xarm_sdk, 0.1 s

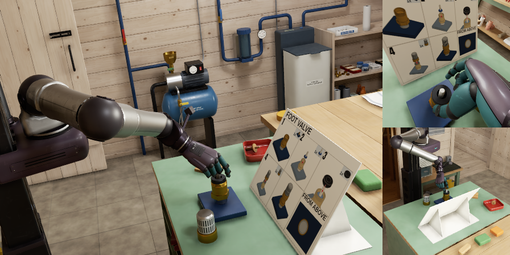R 484 -153 136, 39 20 -90, 45 -89 0, 42, tips 15 8 124, 16 85 126, 6 44 68, -10 41 61, -22 40 54. Camera -14 -1262 805, 33 86 -39, 91 -40 -12
arm.set_servo_cartesian([484.4, -153.2, 135.5, -180.0, -26.0, 26.6])
arm.set_gripper_position(369)
arm.move_thumb(15.4, 8.0, 124.3)
arm.move_index(15.6, 85.4, 125.7)
arm.move_middle(6.2, 43.9, 68.3)
arm.move_ring(-9.7, 40.8, 61.0)
arm.move_little(-21.9, 40.2, 54.5)

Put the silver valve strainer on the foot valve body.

arm.set_servo_cartesian([470.0, -169.5, 155.6, -179.9, -22.2, 31.6])
arm.set_gripper_position(371)
arm.move_thumb(15.5, 8.0, 124.3)
arm.move_index(15.7, 85.5, 125.6)
arm.move_middle(6.2, 43.8, 72.6)
arm.move_ring(-9.7, 40.8, 63.0)
arm.move_little(-21.6, 40.4, 56.9)
